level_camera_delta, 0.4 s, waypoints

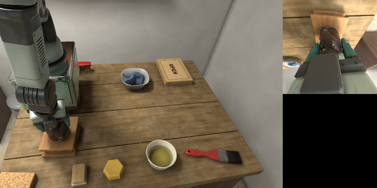R -257 570 405, -9 97 24, -94 0 -35, 73. Camera 692, 6 70 72, 100 -9 0

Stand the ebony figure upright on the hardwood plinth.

R499507505500500500490
